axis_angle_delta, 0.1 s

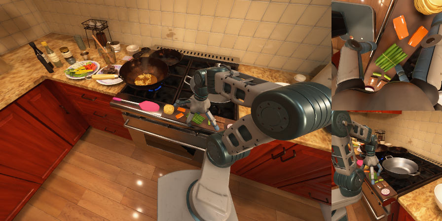R 424 -3 962, 1 0 -100, 77 -63 1, 78, tips 0 -48 157, 124 0 138, 0 49 157, -124 0 138. Base. Camera 16 161 1529, 63 -2 -78, -3 -100 0

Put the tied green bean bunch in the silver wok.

position: 0.0 0.0 0.0; gripper: 6.9; thumb: 0.0 0.5 0.0; index: 0.0 0.0 0.0; middle: 0.0 -0.5 0.0; ring: 0.0 0.0 0.0
base: 0.0 0.0 0.0
